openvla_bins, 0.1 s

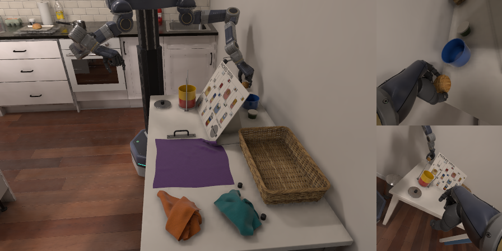R -373 -293 1348, 20 81 55, 98 -17 -11, 38, tips 15 10 124, 15 84 126, 6 44 74, -10 40 66, -21 39 59. L 356 -257 1612, 12 75 64, -70 -39 60, 31, tips 15 -15 125, 15 -78 126, 6 -44 65, -10 -42 58, -21 -41 52. Base. Camera 1604, 0 -83 -55

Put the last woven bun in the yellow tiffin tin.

128 128 128 128 128 128 101 128 128 128 128 128 128 128 128 128 128 128 128 128 128 128 121 118 123 128 127 127 41 128 128 128 128 128 128 128 128 128 128 128 128 128 128 128 128 128 128
